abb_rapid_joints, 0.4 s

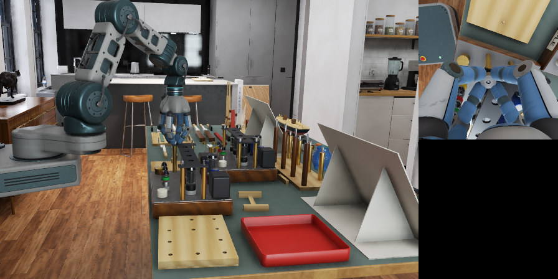R joints 51 -72 20 105 0 55 71, 517 11 179, 0 0 -100, 65 -76 0, 17, tips 0 -17 157, 18 0 157, 0 19 157, -18 0 156. Torso joints 592. Base. Camera -113 -1197 470, 53 82 -21, 84 -54 2
MoveAbsJ [50.7,-72.5,20.2,105.2,0.2,54.8,71.0], vmax, fine, tool0;
g_MoveTo 17.0;
Set_thumb [0.0,-17.4,156.7];
Set_index [18.1,0.0,156.6];
Set_middle [0.0,18.5,156.8];
Set_ring [-18.0,0.0,156.5];
Set_torso [591.6];
Set_base [0.0,0.0,0.0];

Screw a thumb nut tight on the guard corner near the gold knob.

MoveAbsJ [49.8,-71.3,19.9,105.5,0.0,54.9,122.9], vmax, fine, tool0;
g_MoveTo 2.1;
Set_thumb [0.0,3.8,144.4];
Set_index [-13.2,0.0,136.2];
Set_middle [0.0,-14.3,134.9];
Set_ring [13.8,0.0,135.6];
